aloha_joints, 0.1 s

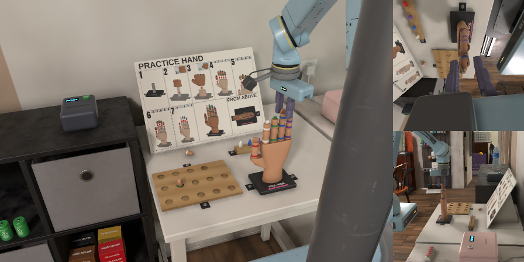R joints -11 9 -19 122 -12 58 51, 430 -41 229, 1 -1 -100, -97 -23 -1, 24. Torso joints 472. Base. Camera -216 359 608, 83 -23 -51, -28 -96 -3
[-0.192, 0.155, -0.333, 2.122, -0.213, 1.009, 0.897, 0.33, 0.472, 0.000, 0.000, 0.000]

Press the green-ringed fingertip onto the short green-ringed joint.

[-0.204, 0.125, -0.327, 2.084, -0.253, 1.087, 0.883, 0.33, 0.472, 0.000, 0.000, 0.000]
